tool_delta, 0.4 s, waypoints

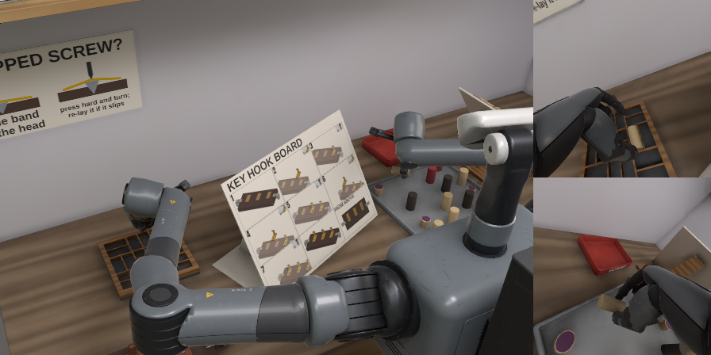R 394 972 1352, 1 100 0, 52 0 86, 8, tips 15 28 123, 25 62 125, 6 44 68, -13 40 60. L -241 945 1066, 24 96 11, 60 -6 -80, 39, tips 17 -9 124, 27 -83 125, 6 -44 74, -13 -40 66. Base. Camera 1793, 1 60 80, 100 -1 0

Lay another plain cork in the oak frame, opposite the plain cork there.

R500501489500500498492t502511497i499490497m500501496r500501497 L502500495500500500501t500500500i500500500m500500500r500500500 B500500500
